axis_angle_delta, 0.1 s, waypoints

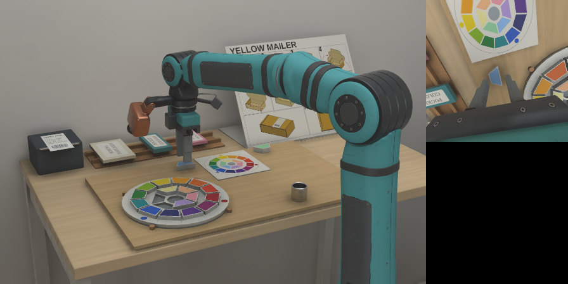R 537 337 53, -1 0 -100, -95 -31 1, 37. Camera -981 401 667, 93 -8 -36, -9 -100 0

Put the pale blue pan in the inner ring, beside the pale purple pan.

position: 0.4 0.0 -0.3; rotation: -0.04 -0.97 -0.24 0.5
